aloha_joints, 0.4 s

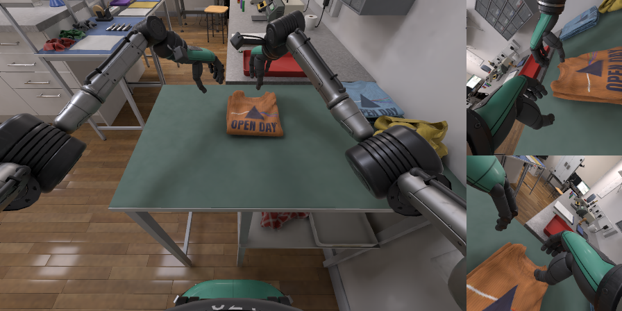R joints 68 9 -37 63 26 -71 19, 710 -77 991, 11 2 -99, 98 17 11, 45, tips 15 17 124, 21 77 125, 4 77 125, -12 77 122, -27 78 109. L joints 73 20 -46 57 76 -62 -32, 685 69 990, 12 -16 -98, -59 78 -20, 45, tips 15 -17 125, 21 -77 125, 4 -77 125, -12 -77 122, -28 -80 109. Torso joints 266. Base. Head 0 45. Camera 124 0 1314, 63 0 -78, 0 -100 0
[1.268, 0.342, -0.802, 0.997, 1.320, -1.089, -0.564, 0.47, 0.015, -0.017, 0.125, 0.021, -0.077, 0.125, 0.004, -0.077, 0.125, -0.012, -0.077, 0.122, -0.028, -0.080, 0.109, 1.188, 0.161, -0.652, 1.095, 0.446, -1.238, 0.340, 0.47, 0.015, 0.017, 0.124, 0.021, 0.077, 0.125, 0.004, 0.077, 0.125, -0.012, 0.077, 0.122, -0.027, 0.078, 0.109, 0.266, 0.000, 0.000, 0.000, 0.000, 0.785]

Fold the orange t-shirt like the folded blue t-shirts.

[1.268, 0.342, -0.803, 0.999, 1.319, -1.089, -0.562, 0.47, 0.015, -0.017, 0.125, 0.021, -0.077, 0.125, 0.004, -0.077, 0.125, -0.012, -0.077, 0.122, -0.028, -0.079, 0.109, 1.250, 0.068, -0.662, 0.849, 0.463, -1.216, 0.301, 0.37, 0.015, 0.020, 0.124, 0.021, 0.074, 0.125, 0.004, 0.075, 0.125, -0.013, 0.075, 0.122, -0.027, 0.076, 0.109, 0.266, 0.000, 0.000, 0.000, 0.000, 0.784]
